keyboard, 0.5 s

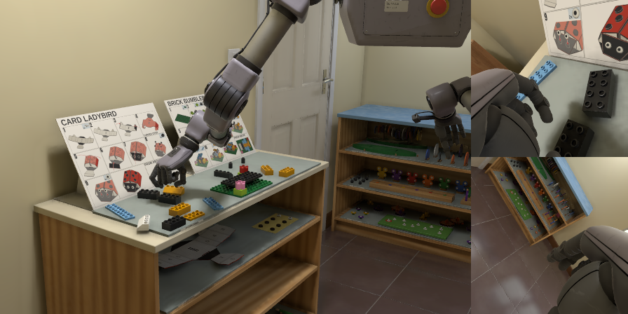R 684 390 1625, 32 95 0, 32 -11 94, 96, tips 15 -12 123, 26 105 124, 5 106 125, -16 106 122, -40 102 103. L -197 505 1538, 0 100 0, 88 0 48, 18, tips 15 -23 108, 23 -70 109, 5 -43 75, -11 -40 66, -27 -38 59. Base. Camera 1361, 0 25 97, 100 -1 0

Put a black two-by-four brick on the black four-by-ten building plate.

L> d1 f27 w1 q1 x3 thumb 0 -3 0 index 0 3 0
